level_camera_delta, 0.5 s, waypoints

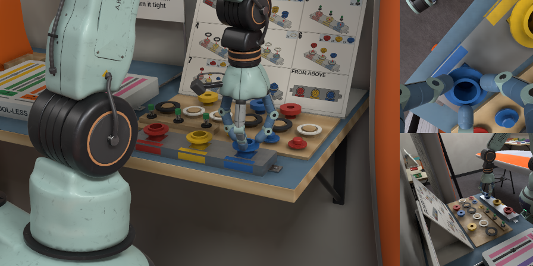R 65 526 1153, 0 100 0, 26 0 97, 35, tips 0 -25 146, 22 13 146, -23 12 146. Camera 1431, -2 41 91, 100 4 0

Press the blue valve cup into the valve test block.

R500516500500500500485t500511496i485491494m515492494
